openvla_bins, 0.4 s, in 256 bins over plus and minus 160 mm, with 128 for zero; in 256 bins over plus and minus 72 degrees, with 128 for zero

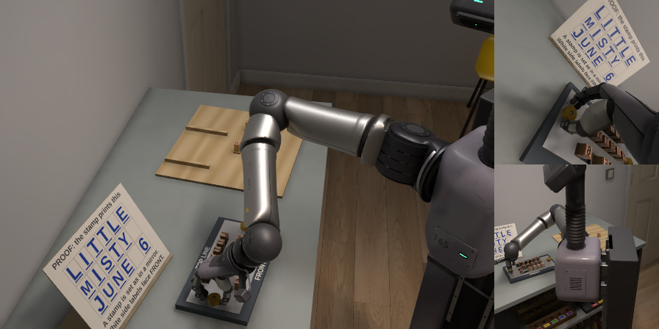R -67 263 1141, 0 80 60, -92 -23 31, 31, tips 12 18 105, 20 61 105, 6 60 105, -8 34 55. Base. Camera 935, 0 -80 -61

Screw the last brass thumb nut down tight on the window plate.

134 100 105 128 128 128 140 128 122 128 128 134 128 128 134 128 128 128 128 128 128 128
